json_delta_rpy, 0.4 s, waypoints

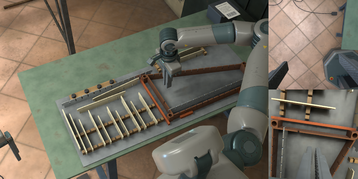R 520 -365 91, -2 -5 -100, 98 -21 -1, 9. L 505 364 238, 0 0 -100, 0 -100 0, 128. Base. Camera -140 324 1257, 49 -38 -79, -61 -79 0

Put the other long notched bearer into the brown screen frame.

{"right": {"position": {"x": 148.2, "y": 91.5, "z": -13.7}, "rotation": {"roll": 2.4, "pitch": -0.9, "yaw": 0.0}}, "left": {"position": {"x": -0.1, "y": 0.5, "z": -0.1}, "rotation": {"roll": -0.1, "pitch": 0.0, "yaw": 0.0}}, "base": {"forward": 0.0, "left": -0.1, "turn_left": 0.0}}
